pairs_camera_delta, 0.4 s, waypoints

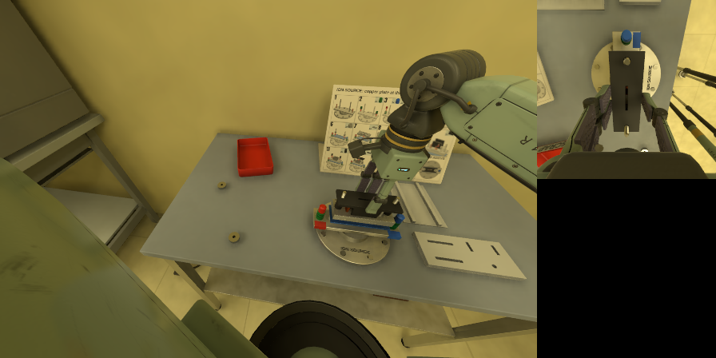R 234 41 425, 0 71 70, -16 69 -70, 47. Base. Head 33 45. Camera 1330, 0 -71 -71

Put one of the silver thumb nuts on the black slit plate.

position x=+0 y=+0 z=+0 rotation rx=+0.0 ry=+0.0 rz=+0.1 grip=+13 | base forward=+0 left=+0 turn_left=+0.0 | head pan=-0.2 tilt=+0.0
